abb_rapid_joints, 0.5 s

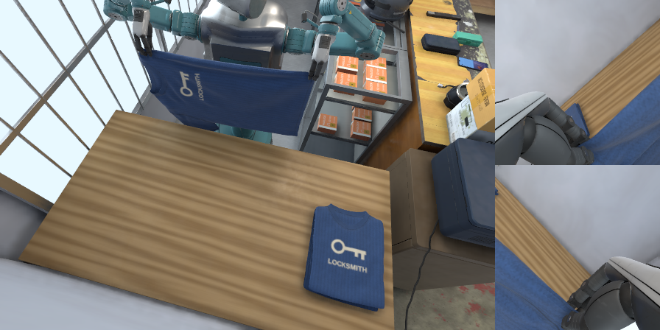R joints 152 73 -84 124 100 -101 52, 386 -306 402, 9 0 -100, 100 0 9, 1, tips 14 35 125, 22 51 126, 3 51 128. L joints 144 72 -74 124 100 -104 54, 384 304 402, 9 0 -100, -100 0 -9, 0, tips 15 -35 125, 22 -50 126, 6 -50 125. Torso joints 228. Base. Camera 1151 172 1045, -49 -5 -87, -17 98 4
T_ROB_R: MoveAbsJ [152.1,72.7,-83.7,124.0,100.5,-100.5,52.4], vmax, fine, tool0;
T_ROB_R: g_MoveTo 1.0;
T_ROB_R: Set_thumb [14.3,35.3,124.8];
T_ROB_R: Set_index [21.6,51.2,125.9];
T_ROB_R: Set_middle [2.9,51.5,127.6];
T_ROB_L: MoveAbsJ [144.0,71.8,-74.1,124.2,99.6,-103.6,53.7], vmax, fine, tool0;
T_ROB_L: g_MoveTo 0.0;
T_ROB_L: Set_thumb [15.3,-35.5,124.6];
T_ROB_L: Set_index [21.9,-49.9,125.5];
T_ROB_L: Set_middle [5.9,-49.8,125.4];
Set_torso [228.3];
Set_base [0.0,0.0,0.0];

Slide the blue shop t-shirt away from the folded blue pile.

T_ROB_R: MoveAbsJ [147.0,78.0,-85.2,131.2,96.5,-96.0,53.6], vmax, fine, tool0;
T_ROB_R: g_MoveTo 0.0;
T_ROB_R: Set_thumb [20.2,76.9,102.7];
T_ROB_R: Set_index [17.7,23.8,110.8];
T_ROB_R: Set_middle [5.9,33.8,116.7];
T_ROB_L: MoveAbsJ [138.7,76.6,-75.5,132.0,96.3,-98.3,56.1], vmax, fine, tool0;
T_ROB_L: Set_thumb [20.2,-75.6,103.1];
T_ROB_L: Set_index [16.7,-21.8,109.1];
T_ROB_L: Set_middle [4.7,-36.7,117.9];
Set_base [0.2,0.1,0.0];
